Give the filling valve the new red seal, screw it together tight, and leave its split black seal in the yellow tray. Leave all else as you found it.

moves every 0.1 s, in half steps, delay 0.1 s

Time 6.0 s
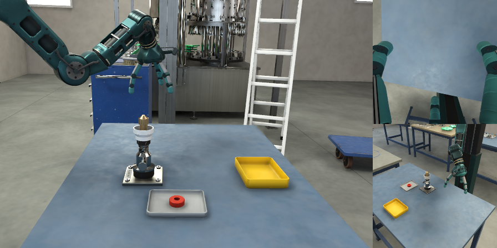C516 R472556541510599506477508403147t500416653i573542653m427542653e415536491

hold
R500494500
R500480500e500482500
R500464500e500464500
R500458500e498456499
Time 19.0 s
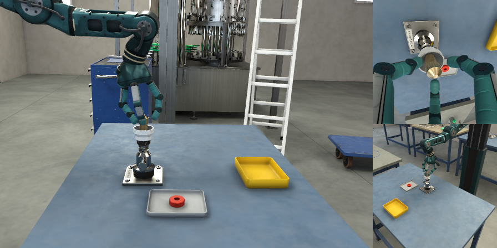C516 R472564461520596483574474438047t500468652i528516652m472516652e408494461

R503500499501618498500
R503500499500618500500
R503502499502618501500
R503500499501618498500
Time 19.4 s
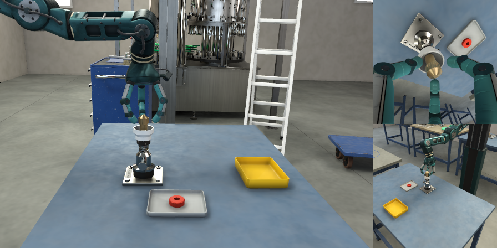C516 R472564461500596473501473404047t500468652i528516652m472516652e406498461

R503500499501618498500
R503500499500616500500
R504498498500614500500
R501500498501600498500
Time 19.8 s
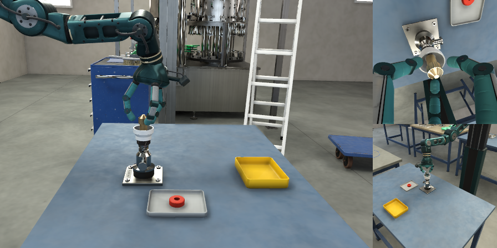C516 R472564461480596483428473436047t500468652i528516652m472516652e405501461

R501502498501580498500
R500500500500548500500
hold
hold
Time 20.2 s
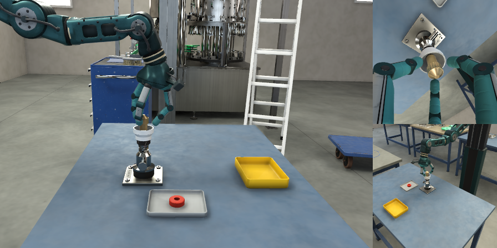C516 R472564461475597494406474478047t500468652i528516652m472516652e404502461

hold
R498504499498496499500t500502500i498499500m502499500
R498504499498494499500t500508500i493496500m507496500
R498504499500494500500t500511500i490494500m510494500
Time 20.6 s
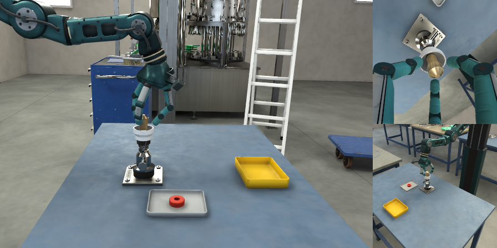C516 R472564461475597493406474476045t500469652i527516652m473515652e404503461

R500500500500494500500t500511500i490494500m510494500
R500500500500492500500t500511496i485492494m514492494
R502498501500486500500t500525486i468482478m531482478
R499500502500464500500t500530480i465480470m537479469
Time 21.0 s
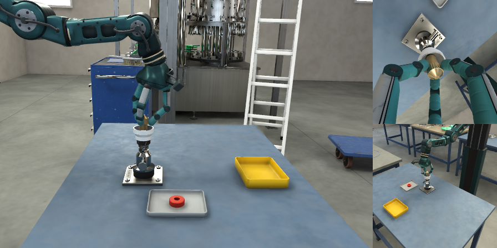C516 R472565461476597492408474471023t500480652i517510652m483510652e404503461

R499498502500436500500t500529482
R498496503499410502500i466480471
R496496502499392502500
R496496502500384500500
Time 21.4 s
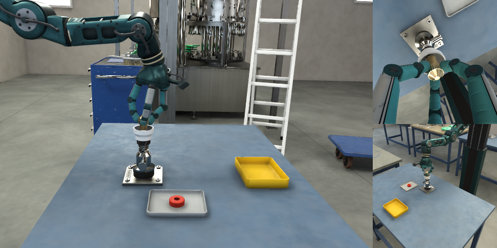C516 R472565461482596480434473430020t500482651i516509651m483510651e404501461

R496496500500382500500t500532479i462478466m540477464
R496496500499382502500t500535475i459476459m543475457
R497496498499382502500t500538471i456475453m545474451
R498496496499382502500
